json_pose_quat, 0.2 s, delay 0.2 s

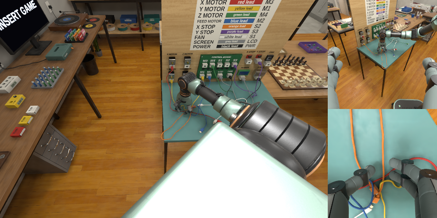R 422 -499 54, 0 0 -100, 99 13 0, 21, tips 0 -20 146, 12 19 147, -12 18 147. L 431 127 554, 0 -96 -29, -100 0 0, 126, tips 0 75 145, 12 -74 147, -12 -74 147. Base. Camera 108 -52 746, 45 -42 -78, -68 -73 0
{"right": {"position": [0.422, -0.499, 0.054], "rotation": [0.001, -0.658, -0.753, -0.001], "gripper": 0.021, "thumb": [0.000, -0.020, 0.146], "index": [0.012, 0.019, 0.147], "middle": [-0.012, 0.018, 0.147]}, "left": {"position": [0.431, 0.127, 0.554], "rotation": [0.422, 0.569, -0.567, 0.420], "gripper": 0.126, "thumb": [0.000, 0.075, 0.145], "index": [0.012, -0.074, 0.147], "middle": [-0.012, -0.074, 0.147]}, "base": [0.000, 0.000, 0.000]}

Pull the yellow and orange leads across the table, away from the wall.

{"right": {"position": [0.421, -0.493, 0.022], "rotation": [0.000, -0.658, -0.753, 0.000]}, "left": {"position": [0.430, 0.127, 0.554]}}
